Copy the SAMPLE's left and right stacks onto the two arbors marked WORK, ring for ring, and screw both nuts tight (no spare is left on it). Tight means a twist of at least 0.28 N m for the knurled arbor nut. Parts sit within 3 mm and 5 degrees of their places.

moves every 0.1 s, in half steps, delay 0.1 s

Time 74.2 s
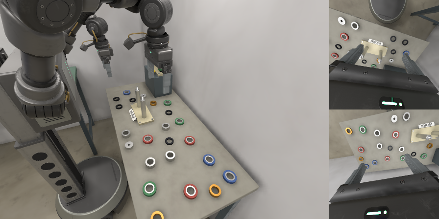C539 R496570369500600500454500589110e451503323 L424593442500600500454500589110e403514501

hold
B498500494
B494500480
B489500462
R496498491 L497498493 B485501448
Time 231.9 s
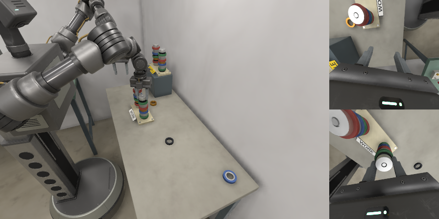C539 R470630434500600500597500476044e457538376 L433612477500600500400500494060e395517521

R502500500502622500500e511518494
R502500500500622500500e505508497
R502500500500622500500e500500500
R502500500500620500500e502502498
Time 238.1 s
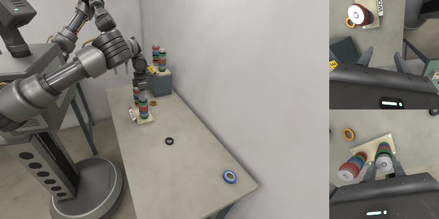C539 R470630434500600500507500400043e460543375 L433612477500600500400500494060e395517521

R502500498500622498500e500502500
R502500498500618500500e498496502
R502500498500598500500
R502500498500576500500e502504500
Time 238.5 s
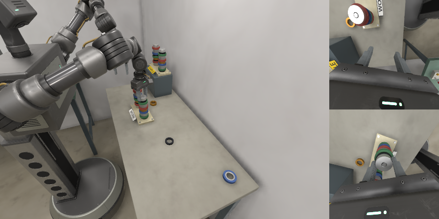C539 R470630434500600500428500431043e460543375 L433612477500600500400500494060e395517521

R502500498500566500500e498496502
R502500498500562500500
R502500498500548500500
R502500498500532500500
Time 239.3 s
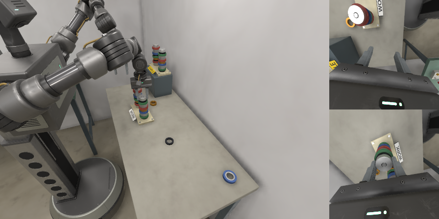C539 R470630434500600500403500474042e460544375 L433612477500600500400500494060e395517521

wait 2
R500500500500508500500e498496502
R500500500500520500500e493488503
R500500500500530500500
R500500500500534500500
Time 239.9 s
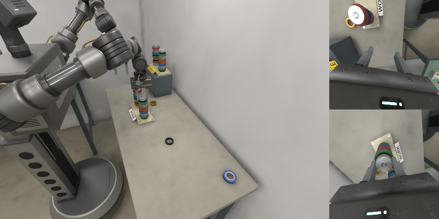C539 R470630434500600500402500482042e459542375 L433612477500600500400500494060e395517521

R500500500500526500500
hold
hold
R500500500500504500518
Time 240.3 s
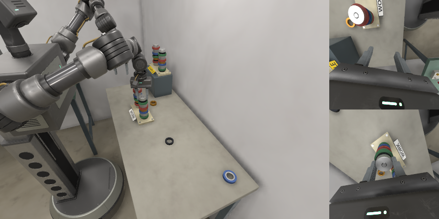C539 R470630434500600500400500494042e460543375 L433612477500600500400500494060e395517521

hold
hold
hold
hold
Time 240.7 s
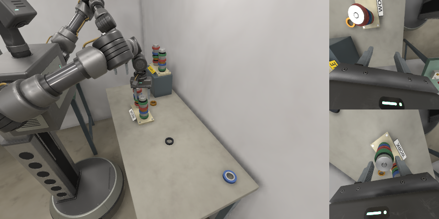C539 R470630434500600500400500495060e460543375 L433612477500600500400500494060e395517521

hold
R500494512
R498488522
R499480526
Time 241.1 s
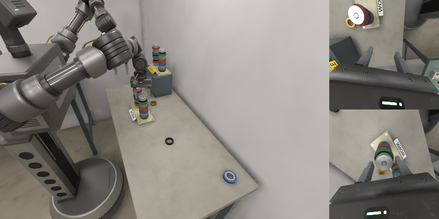C539 R470629435500600500400500496060e459543376 L433612476500600500400500494060e395517521

R500476524
R500474510
R503472492e491474492
R510468465e496460467
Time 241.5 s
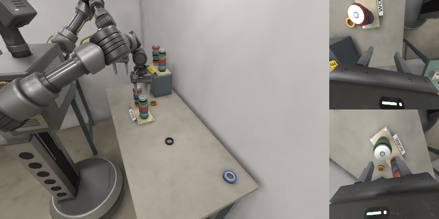C539 R470623439500600500400500496060e456539379 L433612477500600500400500494060e395517521

R517464440500500500520e502454443
R526464423e509462426
R534466415e513470419
R537472417e512478425
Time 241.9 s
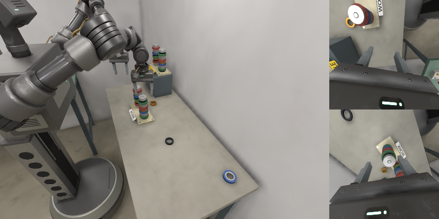C539 R474617426500600500400500496080e457532369 L433612477500600500400500494060e395517521

R538474428e507482436
R527484450e501488460
R515490472
R506494491
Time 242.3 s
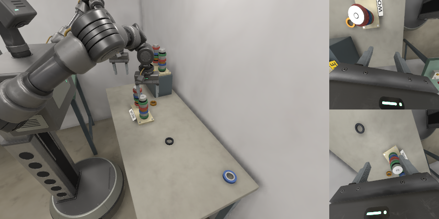C539 R481612412500600500400500496080e458528355 L433612476500600500400500494060e395518521

R500498498
hold
hold
hold
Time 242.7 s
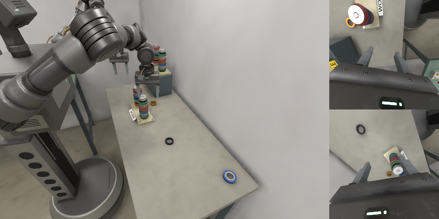C539 R481612412500600500400500496080e458528355 L433612477500600500400500494060e395518521

hold
R500500500
hold
hold
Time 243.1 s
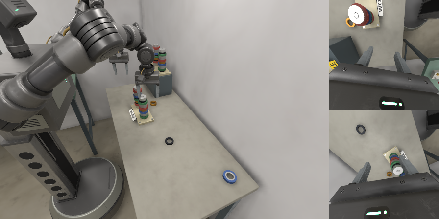C539 R481612412500600500400500496080e458528355 L433612477500600500400500494060e395518521

hold
hold
hold
hold
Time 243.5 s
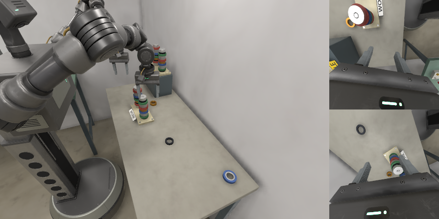C539 R481612412500600500400500496080e458528355 L433612477500600500400500494060e395518521

done
